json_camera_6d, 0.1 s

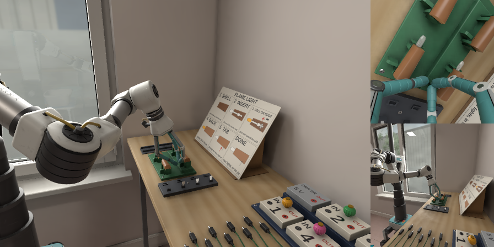R -25 141 936, 36 81 46, 84 -50 23, 4, tips 0 -13 200, 5 2 198, -5 2 198. Base. Camera 492, 0 -95 -33
{"arm": {"position": [-0.025, 0.141, 0.936], "rotation": [-0.413, -0.303, 0.859, 0.836, -0.501, 0.225], "gripper": 0.004, "thumb": [0.000, -0.013, 0.200], "index": [0.005, 0.002, 0.198], "middle": [-0.005, 0.002, 0.198]}, "base": [0.000, 0.000, 0.000]}

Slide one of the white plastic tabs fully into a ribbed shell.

{"arm": {"position": [-0.021, 0.140, 0.936], "rotation": [-0.406, -0.305, 0.861, 0.839, -0.498, 0.219], "gripper": 0.000, "thumb": [0.000, -0.013, 0.200], "index": [0.001, 0.002, 0.196], "middle": [-0.002, 0.002, 0.196]}, "base": [0.000, 0.000, 0.000]}
